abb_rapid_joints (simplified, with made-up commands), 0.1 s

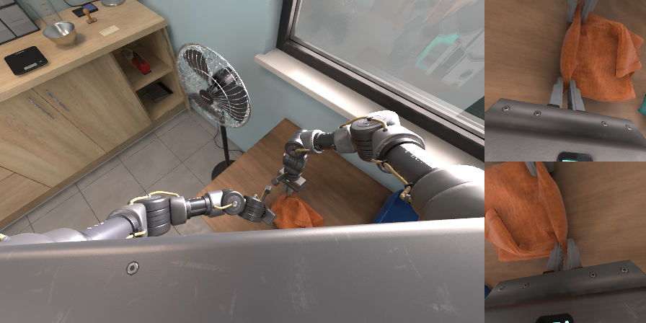R joints 59 18 -119 66 -54 -1 11, 401 -224 18, -27 -1 -96, 73 65 -21, 10. L joints 28 1 -88 72 -26 -41 71, 314 -132 21, 12 -44 -89, -73 -65 22, 10. Torso joints 938. Base. Camera 114 -3 855, 48 -3 -88, -6 -100 0
T_ROB_R: MoveAbsJ [59.4,17.7,-118.9,65.5,-54.3,-0.5,11.2], v10, fine, tool0;
T_ROB_R: g_MoveTo 9.7;
T_ROB_L: MoveAbsJ [28.4,0.9,-88.3,72.0,-25.8,-41.0,71.4], v10, fine, tool0;
T_ROB_L: g_MoveTo 10.0;
Set_torso [937.6];
Set_base [0.0,0.0,0.0];

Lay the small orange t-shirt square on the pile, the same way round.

T_ROB_R: MoveAbsJ [59.2,17.8,-119.0,65.4,-54.1,-0.6,11.1], v30, fine, tool0;
T_ROB_R: g_MoveTo 6.7;
T_ROB_L: MoveAbsJ [28.3,0.6,-88.4,71.4,-25.7,-41.3,71.4], v30, fine, tool0;
T_ROB_L: g_MoveTo 6.5;
